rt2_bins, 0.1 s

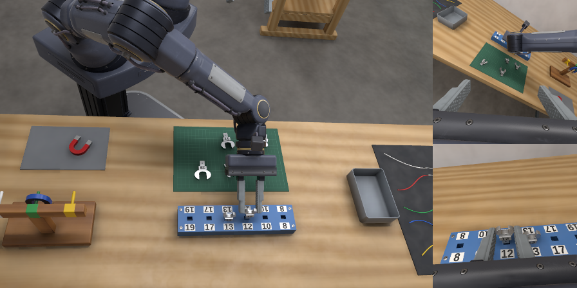R 670 -276 69, 55 -67 -51, -77 -64 0, 29. L 383 86 275, 52 -65 -56, -55 -75 36, 110. Camera 714 -632 806, -23 50 -83, 80 58 13

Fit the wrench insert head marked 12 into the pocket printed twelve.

0 127 128 126 128 128 128 255 128 128 128 128 128 128 0
